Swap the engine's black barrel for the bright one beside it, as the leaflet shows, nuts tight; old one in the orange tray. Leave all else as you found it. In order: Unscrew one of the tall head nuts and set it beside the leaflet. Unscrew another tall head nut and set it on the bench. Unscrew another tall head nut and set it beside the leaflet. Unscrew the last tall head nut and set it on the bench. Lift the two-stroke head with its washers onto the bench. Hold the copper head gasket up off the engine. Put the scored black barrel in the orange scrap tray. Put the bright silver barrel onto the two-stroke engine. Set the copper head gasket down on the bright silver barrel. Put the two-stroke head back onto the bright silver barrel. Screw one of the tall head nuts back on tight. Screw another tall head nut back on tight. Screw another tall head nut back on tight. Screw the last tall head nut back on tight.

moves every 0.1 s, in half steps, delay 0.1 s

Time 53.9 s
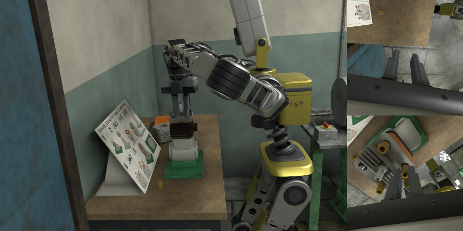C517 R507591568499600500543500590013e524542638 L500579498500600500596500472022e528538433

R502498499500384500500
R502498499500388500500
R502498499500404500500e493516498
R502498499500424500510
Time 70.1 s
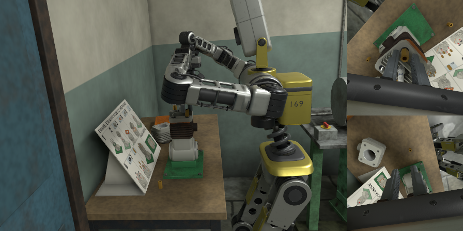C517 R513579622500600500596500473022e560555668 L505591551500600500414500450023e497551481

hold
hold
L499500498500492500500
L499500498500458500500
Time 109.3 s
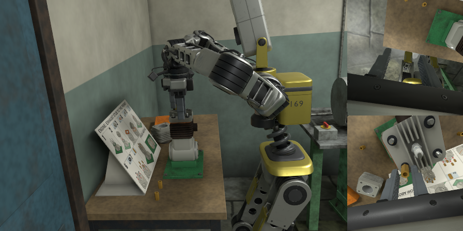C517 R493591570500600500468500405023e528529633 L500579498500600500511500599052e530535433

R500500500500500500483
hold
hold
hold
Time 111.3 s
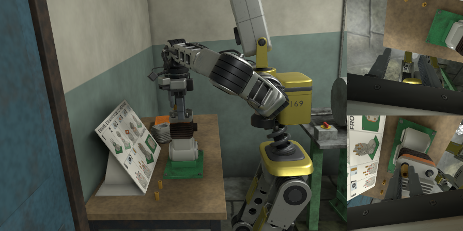C517 R493591570500600500586500550013e521545636 L500579498500600500511500599052e530535433

R500500500500392500500
R500500500500392500500
R500500500500392500500e496512499
R500500500500392500500
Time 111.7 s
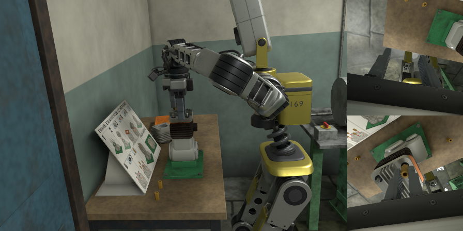C517 R493591570500600500526500597013e520548636 L500579498500600500511500599052e530535433

R500500500500396500500
R500500500500408500500
R500498500500426500500
R500496500500456500500
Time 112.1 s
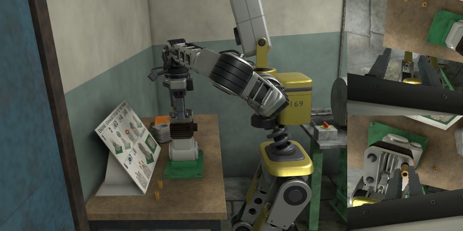C517 R493591570500600500454500589013e519551635 L500579498500600500511500599052e530535433

R500492500
hold
R499498498500500500500
hold
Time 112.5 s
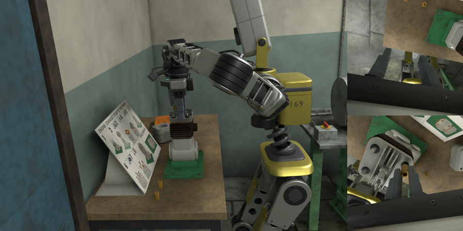C517 R493590570500600500437500578013e518552635 L500579498500600500511500599052e530535433

R500500500
R501496502
R500476500500504500500e503482497
R503456501500508500500e511458496
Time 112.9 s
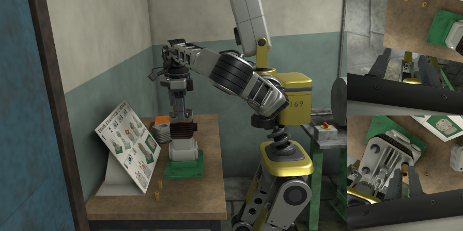C517 R493589570500600500437500578013e518552635 L500579498500600500511500599052e530535433

R507448515500518500500e522452508
R515454533500528500500e529464524 L499500504
R525492555500532500500e537492547 L499498530
R533534571500532500500 L498498558
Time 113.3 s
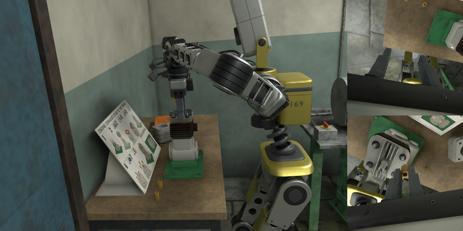C517 R495580573500600500448500585013e522544637 L500579498500600500511500599052e530535434

R534562575499536498500 L499496585
R531572572499540498500 L499496604e456456582
R529576566500542500500 L498496613e457456597
R530578564502540499500 L499496614e461464602
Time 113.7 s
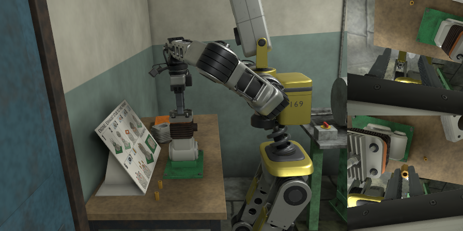C517 R501590588500600500472500596013e532550651 L499578514501600499511500599052e522528446

R529580562502538499500 L499496614e466474604
R529580562500536500500 L499496614e472480604
R529580562500536500500 L499496614e477486607
R529578562500536500500 L499502610501500502500e483494605
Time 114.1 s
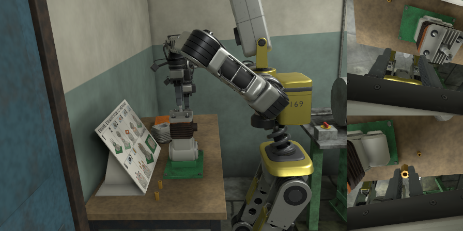C517 R507608601500600500500500600013e545559662 L499578539501600499511501599052e515522469

R527580561500538500500 L498524594e485506592
R527580561500538500500 L497544573e484516571
R529580562500536500500 L499554540e486518539
R529578562500536500500 L500550513e487516513
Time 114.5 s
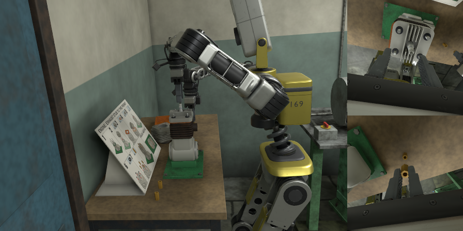C517 R513625614500600500528500596013e560567669 L499582559500600499511501599052e511522488

R528576558500536500500 L500530500e493510498
R525570555502532499500 Le497504497
R520558546502526499500
R513540533501518502500 L499500498
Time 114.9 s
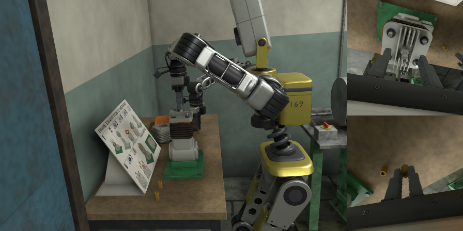C517 R519641627501600500551500586013e573571672 L499589561500600499511501599052e509525490

R508520516501510502500
hold
hold
R499512498 L498516501
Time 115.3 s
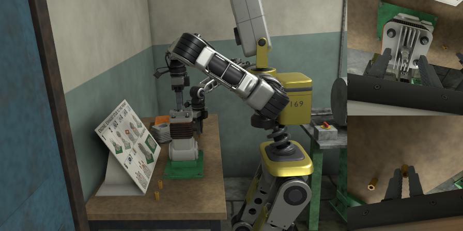C517 R521647631500600500559500581013e577571672 L499589560500600500511500599052e509525490

R499524498 L498530501
R500520500 L500536500
R500506500500500500512 L502530499
L500518500
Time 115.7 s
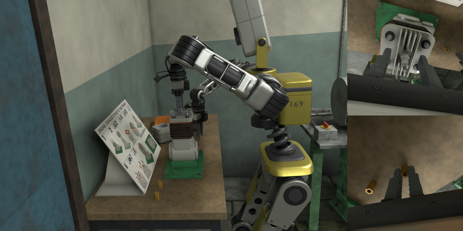C517 R521650631500600500558500581013e576572672 L499594560500600499511501599052e508527490

hold
hold
R500496500 L502500499500500500471
R498474501500504500500
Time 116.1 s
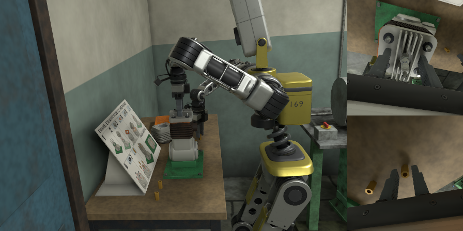C517 R521650631500600500558500581025e576572672 L499596560500600500511501599052e507527490

R497448499500512500500
R494420496500528500500
R490402491500542500540
R487392486500548500540
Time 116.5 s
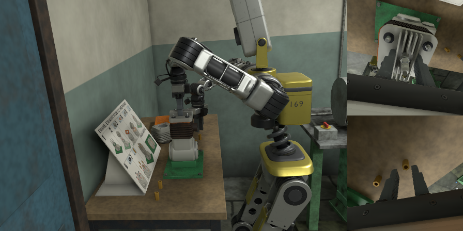C517 R521640631500600500566500575025e578570672 L499596560500600499511501599035e507527490

R486388484499550498540 L500496500
R486388484499552498540 L500482500
R484388484499552498530 L500466500e512484498
R483388482500550500500 L500454500e514480497
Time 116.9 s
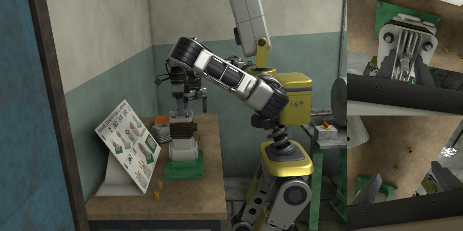C517 R518616628500600500589500546105e575567672 L499595560500600499511501599035e507527490

R485388482500550500500 L499450498e511482496
R485390482500550500500 L498446488e512482485
R484396484499548498500 L499446473e513482470
R487416487499538498500 L500460445e513486445
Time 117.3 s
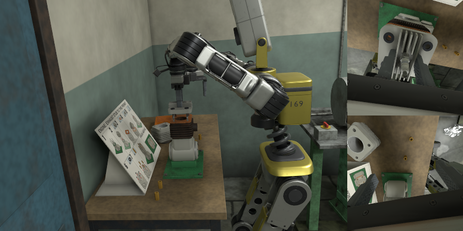C517 R515593624499600500599501511110e565561670 L499586559500600499511501599035e510523489

R492440490500528500500 L499476422e512492424
R496470493 L499494410e513502413
R497490497502504499500 L499506410e513510413
L500524413e512518418
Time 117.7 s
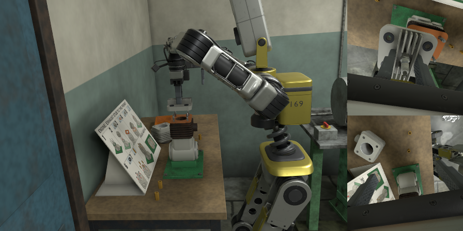C517 R513579622500600500600500490110e559556668 L499580545500600500511500599035e513522474

R500500500500500500500 L500536418e512522422
L501552428e509528434
L500564439e505532446
L501576453e499536458
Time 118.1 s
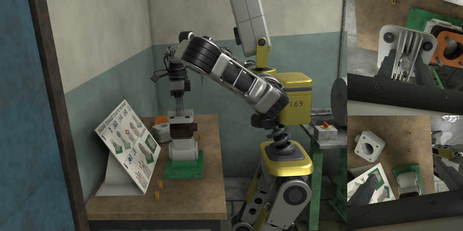C517 R513579622500600500599500490110e559555668 L498588527500600500511500599035e515527457

L500580462e494536470
L500584468e490536478
L501584472e490536482
L502586474e489536487
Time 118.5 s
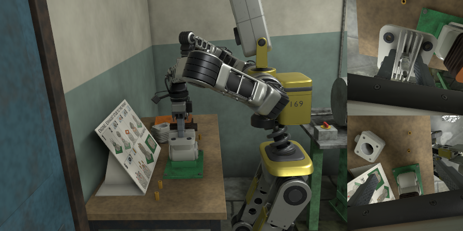C517 R513579622500600500599500490110e559556668 L498606519500600500511500599035e514535450

L500584475e488538489
L500584475e488540489
L500584475e489540491
L502586476e488554489
